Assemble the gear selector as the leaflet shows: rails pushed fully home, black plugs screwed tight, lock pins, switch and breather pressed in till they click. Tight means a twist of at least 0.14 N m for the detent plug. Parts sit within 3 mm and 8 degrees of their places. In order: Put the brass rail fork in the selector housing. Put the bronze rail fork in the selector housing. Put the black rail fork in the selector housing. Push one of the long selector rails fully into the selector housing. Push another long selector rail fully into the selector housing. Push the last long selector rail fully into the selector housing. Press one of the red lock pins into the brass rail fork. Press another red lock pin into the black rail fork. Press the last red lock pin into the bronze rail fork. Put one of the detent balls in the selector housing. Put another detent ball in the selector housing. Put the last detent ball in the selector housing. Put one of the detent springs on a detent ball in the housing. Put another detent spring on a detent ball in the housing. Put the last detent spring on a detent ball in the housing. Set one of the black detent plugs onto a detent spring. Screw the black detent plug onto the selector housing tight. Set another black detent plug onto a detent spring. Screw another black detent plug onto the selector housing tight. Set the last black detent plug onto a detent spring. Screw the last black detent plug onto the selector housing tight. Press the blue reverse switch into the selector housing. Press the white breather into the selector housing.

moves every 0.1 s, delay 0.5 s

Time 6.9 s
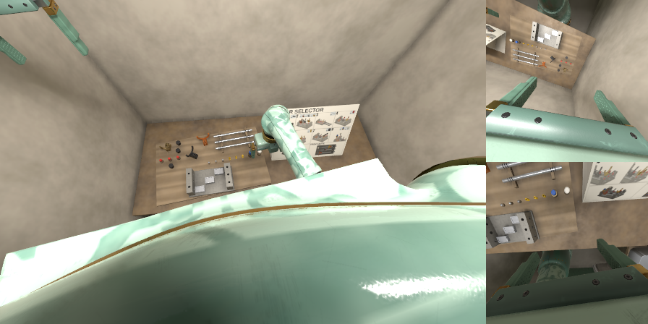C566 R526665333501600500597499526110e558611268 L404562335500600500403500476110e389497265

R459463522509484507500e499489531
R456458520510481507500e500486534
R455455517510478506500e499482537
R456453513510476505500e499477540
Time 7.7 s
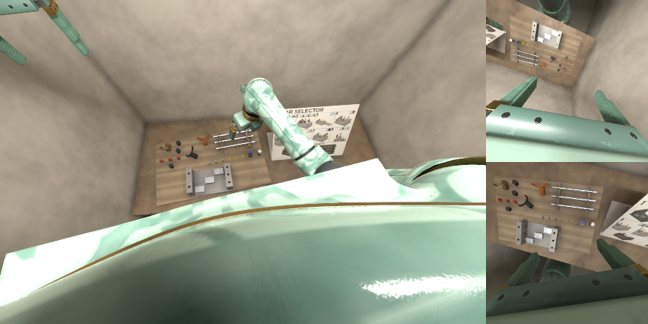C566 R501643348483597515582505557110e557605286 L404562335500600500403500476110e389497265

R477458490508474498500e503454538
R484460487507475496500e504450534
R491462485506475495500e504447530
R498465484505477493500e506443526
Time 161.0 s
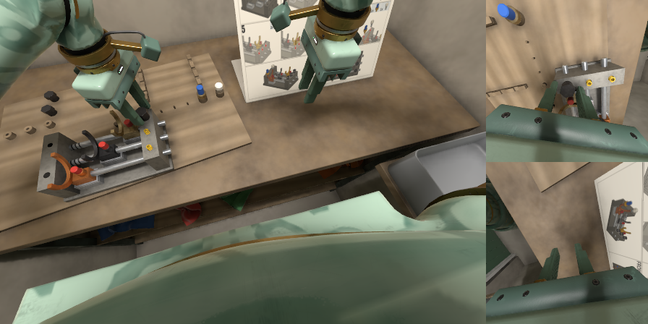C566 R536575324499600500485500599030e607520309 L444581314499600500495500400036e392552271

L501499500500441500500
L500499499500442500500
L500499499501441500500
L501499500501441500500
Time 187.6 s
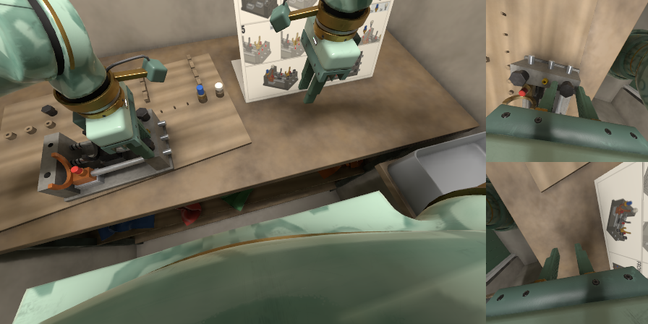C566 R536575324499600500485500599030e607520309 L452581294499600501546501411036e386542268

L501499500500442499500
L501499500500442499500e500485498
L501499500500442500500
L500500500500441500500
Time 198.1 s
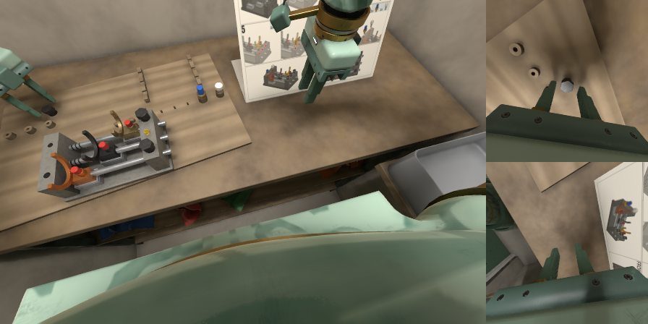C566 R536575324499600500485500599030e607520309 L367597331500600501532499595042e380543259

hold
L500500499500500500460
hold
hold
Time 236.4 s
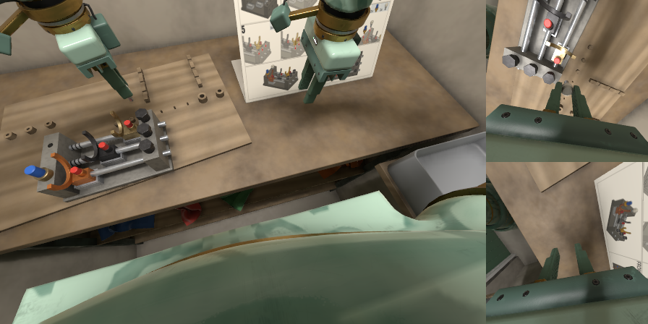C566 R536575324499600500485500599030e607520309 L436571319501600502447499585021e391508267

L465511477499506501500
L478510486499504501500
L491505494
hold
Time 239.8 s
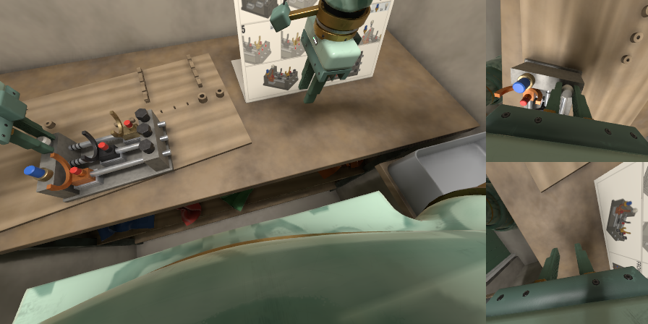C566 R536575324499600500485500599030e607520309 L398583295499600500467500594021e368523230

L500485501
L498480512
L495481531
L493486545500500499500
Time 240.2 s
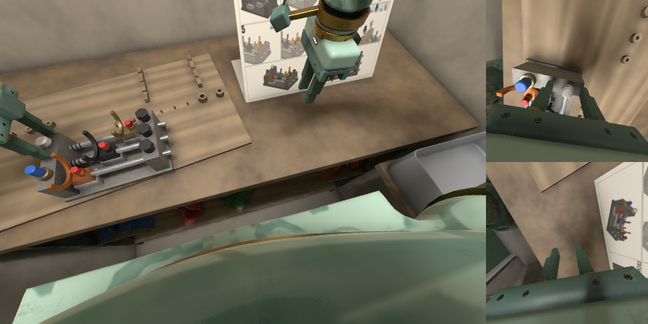C566 R536575324499600500485500599030e607520309 L398583295499600500467500594051e368523230

L491491550
L492494544
L494496533e513496526
L497498520e509495515
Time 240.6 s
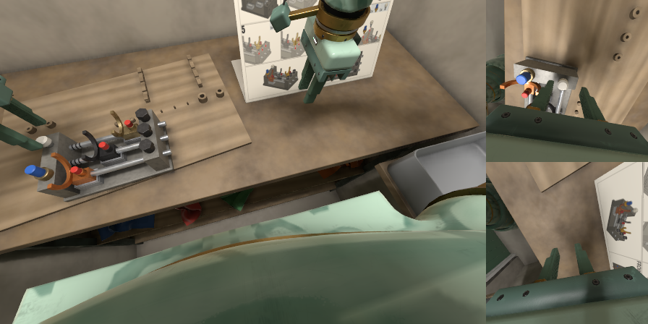C566 R536575324499600500485499599030e607520310 L397577300499600500467500594051e369521232

L499499508501500500500e504498507
hold
L499500499
hold
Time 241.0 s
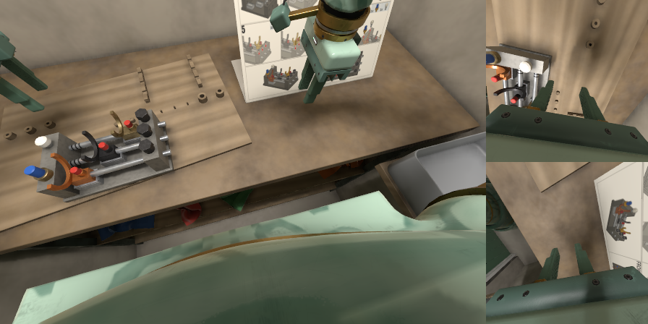C566 R536575324499600500485500599030e607520309 L394573319501600499467501594051e375518248

hold
hold
hold
hold
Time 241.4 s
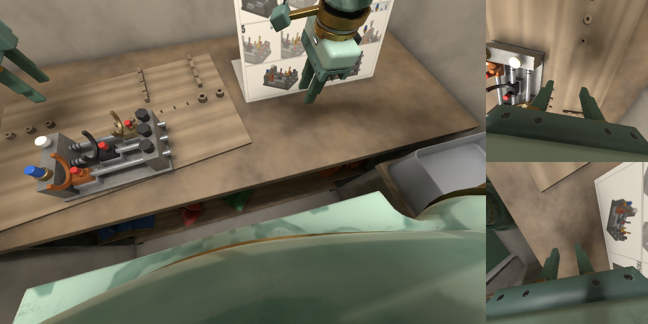C566 R536575324499600500485500599030e607520309 L393572323501600500467500594051e377516252

hold
hold
hold
hold
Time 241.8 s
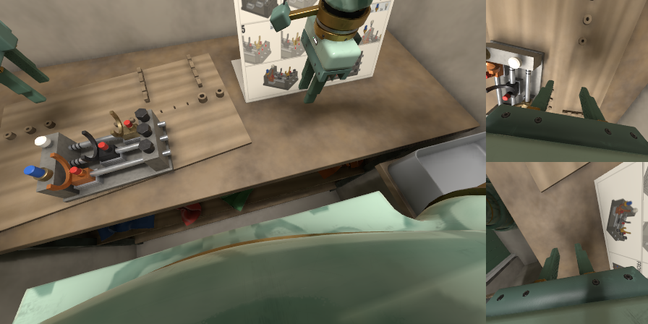C566 R536575324499600500485500599030e607520309 L393572323501600500467500594051e377516252

hold
hold
hold
hold
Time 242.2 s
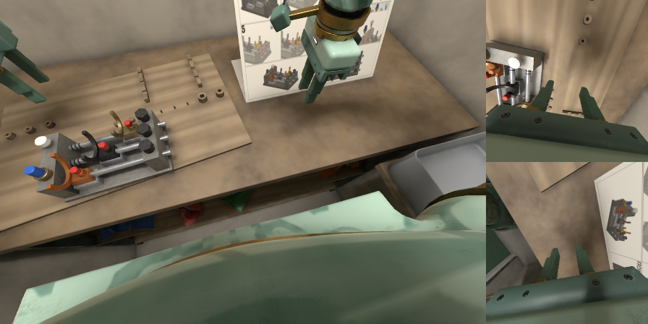C566 R536575324499600500485500599030e607520309 L393572323501600500467500594051e377517252

done
